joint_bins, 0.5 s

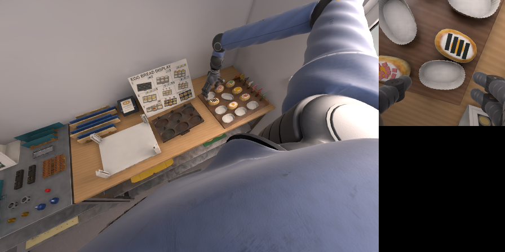R joints 95 65 -124 98 -60 -2 18, 670 -565 85, 0 1 -100, -24 97 0, 100, tips 0 -62 177, 15 60 178, -15 60 178. Torso joints 899. Base. Head -31 60. Camera 113 -44 848, 43 -25 -87, -51 -86 0

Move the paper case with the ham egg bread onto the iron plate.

110 127 140 122 132 123 125 169 128 128 128 128 128 128 128 128 128 129 128 128 128 128 128
